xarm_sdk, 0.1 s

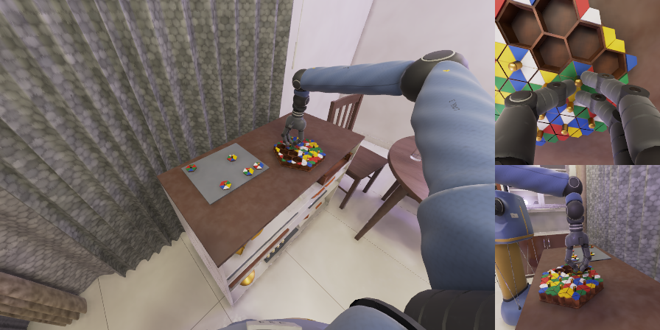R 922 -421 69, 1 1 -100, 75 66 2, 1, tips 0 -13 175, 15 14 178, -15 8 176. Base. Head -10 42. Camera 140 -21 661, 73 -13 -67, -17 -98 0
arm.set_servo_cartesian([922.5, -421.0, 68.6, 179.1, -0.2, 131.0])
arm.set_gripper_position(8)
arm.move_thumb(0.0, -13.2, 175.4)
arm.move_index(15.2, 13.8, 177.9)
arm.move_middle(-15.2, 7.5, 175.6)
base.move(0.0, 0.0, 0.0)
head.move(-10.0, 42.1)

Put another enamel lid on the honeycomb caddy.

arm.set_servo_cartesian([921.9, -420.7, 60.7, 179.0, -0.1, 131.0])
arm.set_gripper_position(2)
arm.move_thumb(0.0, -12.2, 175.4)
arm.move_index(15.2, 11.8, 176.9)
arm.move_middle(-15.2, 8.2, 175.6)
